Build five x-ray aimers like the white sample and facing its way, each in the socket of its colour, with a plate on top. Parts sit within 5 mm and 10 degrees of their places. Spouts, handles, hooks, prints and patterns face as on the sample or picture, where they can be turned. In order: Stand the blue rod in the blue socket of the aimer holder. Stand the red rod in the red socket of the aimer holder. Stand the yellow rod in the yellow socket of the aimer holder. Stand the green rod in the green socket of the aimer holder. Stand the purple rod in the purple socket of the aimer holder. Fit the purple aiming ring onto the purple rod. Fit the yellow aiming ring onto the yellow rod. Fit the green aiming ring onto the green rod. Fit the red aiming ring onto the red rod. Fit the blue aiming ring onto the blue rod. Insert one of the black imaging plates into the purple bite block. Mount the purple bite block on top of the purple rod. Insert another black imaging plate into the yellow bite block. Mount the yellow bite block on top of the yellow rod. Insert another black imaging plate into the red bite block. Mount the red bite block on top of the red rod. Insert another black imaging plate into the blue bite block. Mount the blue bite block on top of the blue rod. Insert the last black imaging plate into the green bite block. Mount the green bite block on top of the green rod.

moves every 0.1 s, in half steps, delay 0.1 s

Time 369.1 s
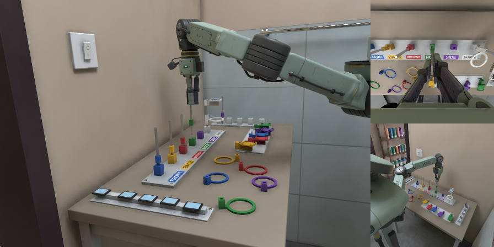C513 R505534499500600500537500593004e550500425

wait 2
R502508501
R502516501
R500520500
R498520500
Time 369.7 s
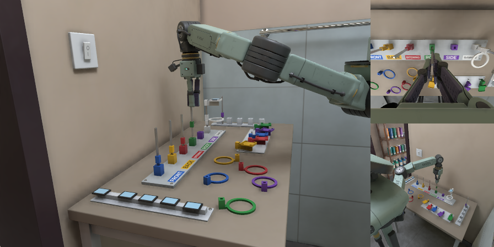C513 R506537499500600500537500593004e550501424

R500526500
R500530500
R500530500
R500524500
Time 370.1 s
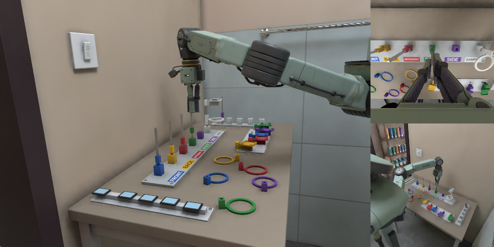C513 R505543499500600500537500593004e549504423

R500514500
hold
hold
R500500500500500498516
hold
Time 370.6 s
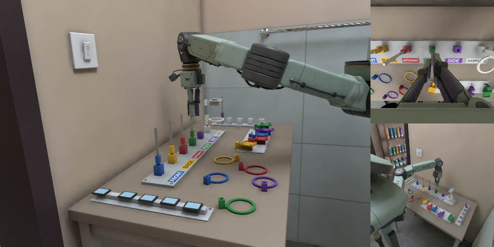C513 R505545499500600500537500593004e549504423

R502500500500500500500
hold
hold
hold
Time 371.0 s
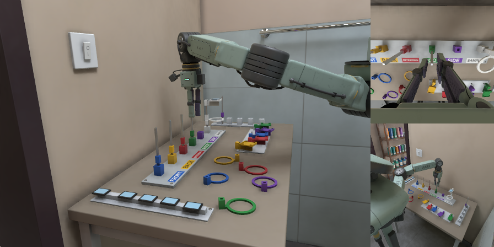C513 R506545499500600500537500593022e549504423

R498494500
R498480500
R503462503
R506446509
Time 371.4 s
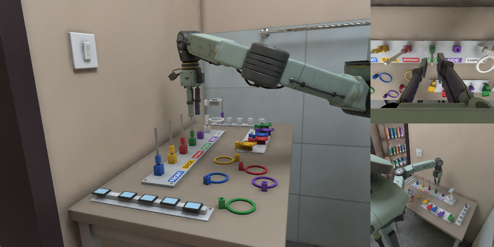C513 R505542499500600500537500593022e550502424

R514448531500498500500
R531464564
R541484587500498500500
R545492594500496500500
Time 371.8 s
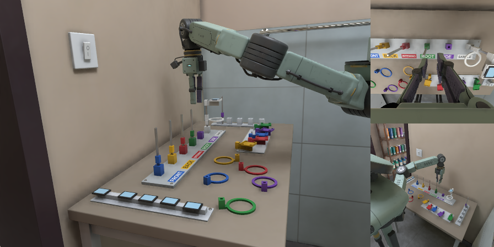C513 R510532509500600500536500593022e549497434

R545494594500494500500
R545496594
R547498595502496500500
R545500594502496500500
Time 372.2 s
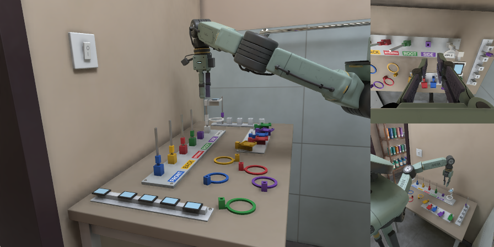C513 R520531529500600499533501594022e549495450

R544500592500496500500
R545500594500496500500
R545500594500496502500
R544500592502496501500
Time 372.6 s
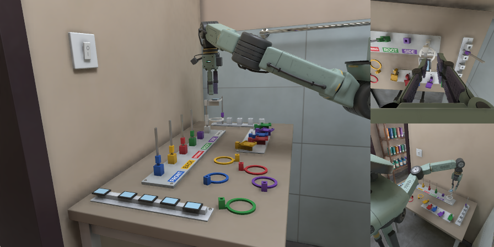C513 R529531547501600499530501595022e551495464

R544500592502496501500
R544500590500496500500
R539502579500496500500
R531506566
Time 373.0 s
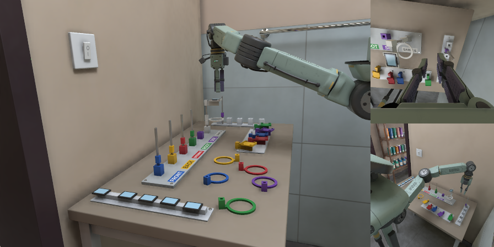C513 R538531567500600499527501596022e557495483

R520508545
R513510528
R505510513
R503510503
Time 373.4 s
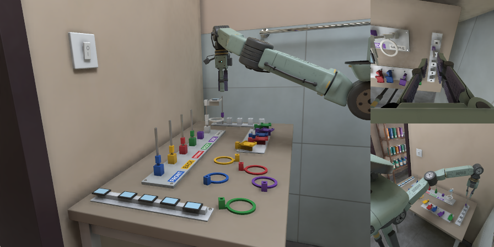C513 R544533578500600499527500596022e562497494

R502506500
hold
hold
hold
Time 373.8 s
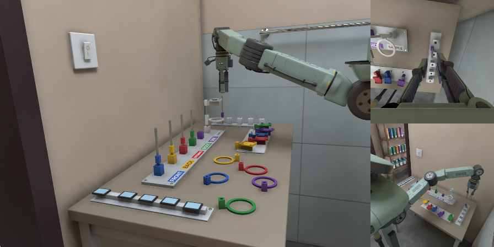C513 R544534578500600500526500596022e561497493

R500514500
R500526500
R500538500500502500500
R500540500
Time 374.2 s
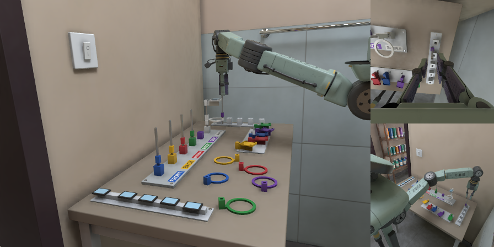C513 R544539578500600500527500596022e560499492

R500534500
R500522500500500500478
R500512500
hold
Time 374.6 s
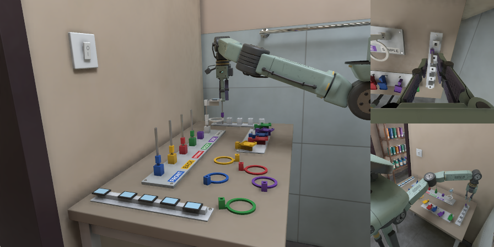C513 R544544578500600500527500596016e558501491

R500502500
hold
hold
hold
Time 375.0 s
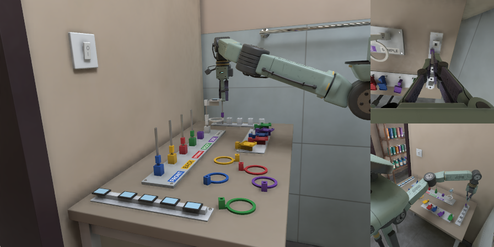C513 R544545578500600500527500596005e558501491

hold
hold
R500486500
R500468500
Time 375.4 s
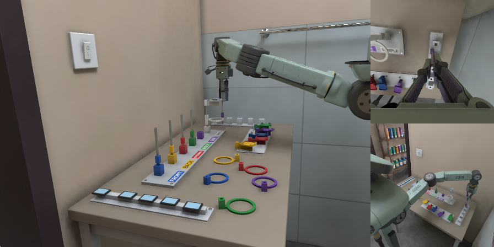C513 R544544578500600500527500596004e558501491

R494454493
R483450482
R460464457
R438478435500502500500
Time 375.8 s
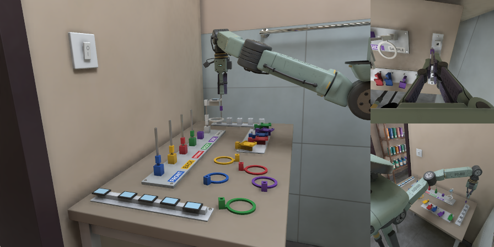C513 R540534574500600500528500596004e559497489

R424490422500506500500
R426494420500506500500
R427496416500504500500
R429496415500504500500
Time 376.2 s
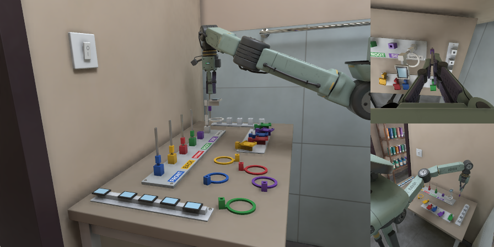C513 R524533557500600500531500595004e553496474

R433496410500506500500e477506434
R445496407498506499500
R460496399498504500500
R479496400500504500500
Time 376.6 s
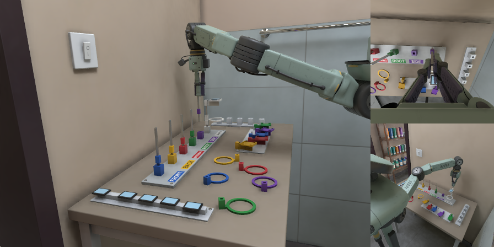C513 R512532536500600500535500594004e549497458

R499498416500504500500
R514502432
R516508457498502499500
R509512479
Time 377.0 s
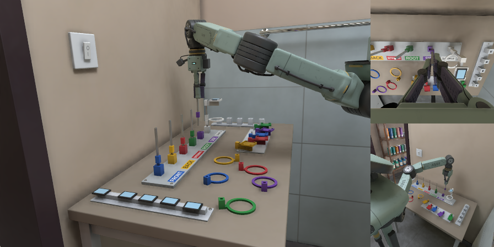C513 R513532521500600500537500593004e549496442

R504512493
R503508497
hold
hold
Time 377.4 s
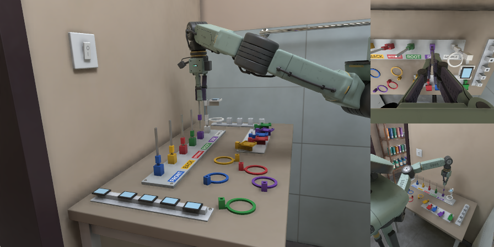C513 R514534520500600500537500593004e548497440

hold
R500510502
R500518500
R500520500
R500520500
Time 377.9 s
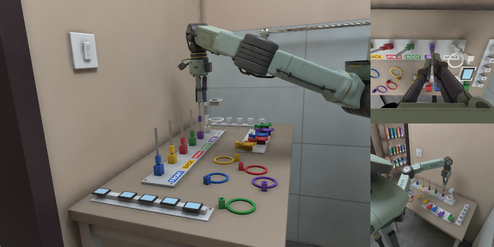C513 R514536520500600500537500593004e548498440

R500526500
R500530500
R500528500
R500524500
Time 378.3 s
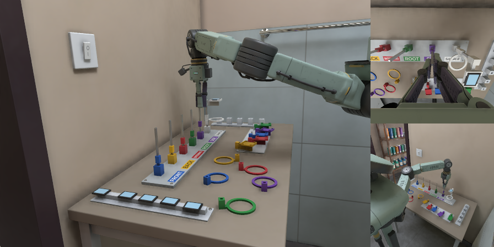C513 R514542520500600500537500593004e547501439

hold
R501504498
hold
hold
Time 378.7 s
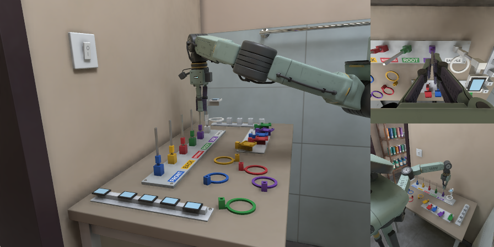C513 R514545520500600500537500593004e547502438

R500502500500500498516
hold
hold
hold
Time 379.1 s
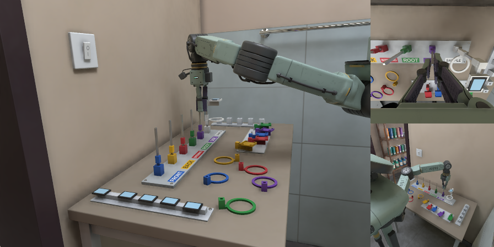C513 R514545520500600500537500593014e547502438

hold
hold
R500496500
R500484500
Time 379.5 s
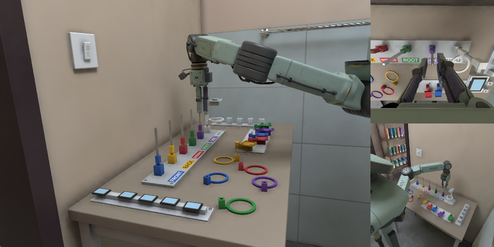C513 R514545520501600500537500593022e547502438

R500468498
R503454489
R510448473500500500508
R517466438
